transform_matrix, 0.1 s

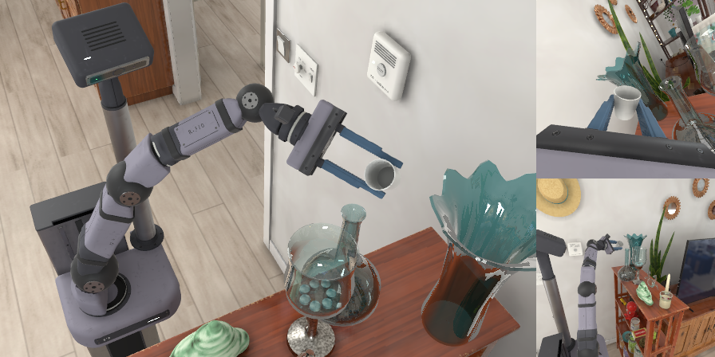R 393 509 266, 83 53 -19, 25 -65 -72, 48. Camera 880 29 943, -61 32 -72, 45 90 1
matrix: 0.505 0.249 0.827 0.393 -0.548 -0.647 0.530 0.509 0.667 -0.720 -0.190 0.266; gripper: 0.048

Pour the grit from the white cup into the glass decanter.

matrix: 0.502 0.252 0.828 0.393 -0.534 -0.662 0.525 0.511 0.680 -0.706 -0.198 0.262; gripper: 0.035
